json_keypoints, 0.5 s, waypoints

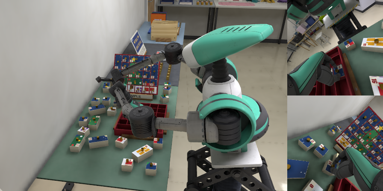R 582 -382 51, 0 0 -100, 18 -98 0, 1, tips 15 34 124, 16 58 126, 7 44 70, -10 40 62, -21 39 56. L 409 -125 55, 2 1 -100, 98 17 2, 10, tips 15 -29 124, 15 -64 125, 6 -44 71, -10 -40 64, -22 -40 57. Base. Camera 214 1015 826, 13 -88 -46, -99 -15 0
{"right": {"points": [582.0, -381.7, 171.1, 580.3, -371.4, 51.1, 584.2, -392.5, 51.1], "thumb": [14.9, 34.5, 124.5], "index": [15.8, 57.9, 125.8], "middle": [6.6, 43.9, 70.5], "ring": [-9.7, 40.1, 62.4], "little": [-21.4, 39.4, 56.2]}, "left": {"points": [407.5, -125.8, 174.6, 424.4, -122.3, 54.9, 394.6, -127.5, 54.4], "thumb": [15.1, -28.7, 124.1], "index": [15.1, -64.2, 125.2], "middle": [6.1, -43.9, 70.7], "ring": [-9.7, -40.4, 64.4], "little": [-21.9, -40.3, 57.1]}, "base": [0.0, 0.0, 0.000]}

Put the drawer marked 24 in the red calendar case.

{"right": {"points": [579.0, -381.6, 227.0, 578.0, -371.8, 106.9, 582.7, -391.2, 107.0], "thumb": [15.1, 39.4, 123.4], "index": [15.9, 52.8, 124.7], "middle": [6.6, 44.0, 67.5], "ring": [-9.7, 41.1, 60.4], "little": [-21.3, 40.4, 54.7]}, "left": {"points": [436.4, -110.9, 218.2, 452.0, -104.3, 98.5, 424.3, -115.2, 97.9], "thumb": [15.2, -29.7, 124.1], "index": [14.8, -64.3, 125.2], "middle": [6.3, -43.7, 74.5], "ring": [-9.7, -40.4, 65.9], "little": [-20.9, -39.3, 59.2]}, "base": [0.1, 0.0, 0.000]}
